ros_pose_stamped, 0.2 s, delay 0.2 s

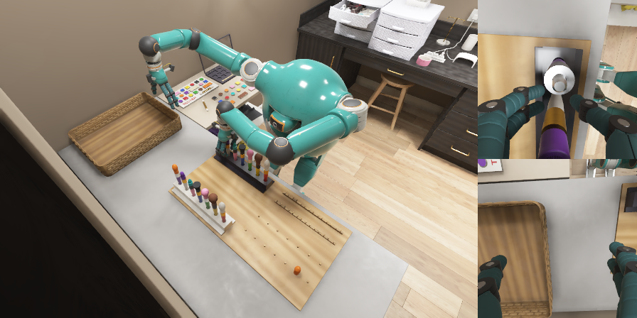R 415 -460 266, 0 0 -100, 0 100 0, 126, tips 0 -75 146, 12 74 147, -12 74 147. L 338 -153 80, 0 -1 -100, -100 0 0, 32, tips 0 25 146, 12 -24 147, -12 -24 146. Base. Camera 881 430 955, -47 -45 -76, -67 74 -2
right_pose: {position: {x: 0.4148, y: -0.4596, z: 0.2664}, orientation: {x: -0.002, y: -1.000, z: 0.002, w: 0.001}}
right_gripper: {position: 0.1261}
right_thumb: {thumb_x: 0.0000, thumb_y: -0.0749, thumb_z: 0.1456}
right_index: {index_x: 0.0115, index_y: 0.0737, index_z: 0.1467}
right_middle: {middle_x: -0.0115, middle_y: 0.0737, middle_z: 0.1467}
left_pose: {position: {x: 0.3382, y: -0.1533, z: 0.0798}, orientation: {x: 0.707, y: -0.707, z: 0.002, w: 0.002}}
left_gripper: {position: 0.0318}
left_thumb: {thumb_x: 0.0000, thumb_y: 0.0249, thumb_z: 0.1458}
left_index: {index_x: 0.0115, index_y: -0.0241, index_z: 0.1465}
left_middle: {middle_x: -0.0115, middle_y: -0.0240, middle_z: 0.1463}
base: {forward: 0.0000, left: 0.0000, turn_left: 0.000}

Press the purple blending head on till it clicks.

right_pose: {position: {x: 0.4156, y: -0.4596, z: 0.2659}, orientation: {x: -0.002, y: -1.000, z: 0.002, w: 0.001}}
right_index: {index_x: 0.0115, index_y: 0.0736, index_z: 0.1468}
right_middle: {middle_x: -0.0115, middle_y: 0.0736, middle_z: 0.1468}
left_pose: {position: {x: 0.3373, y: -0.1526, z: 0.0613}, orientation: {x: 0.707, y: -0.707, z: -0.001, w: 0.001}}
left_gripper: {position: 0.0319}
left_thumb: {thumb_x: 0.0000, thumb_y: 0.0248, thumb_z: 0.1458}
left_index: {index_x: 0.0115, index_y: -0.0240, index_z: 0.1466}
left_middle: {middle_x: -0.0115, middle_y: -0.0245, middle_z: 0.1470}
base: {forward: 0.0001, left: 0.0000, turn_left: 0.000}
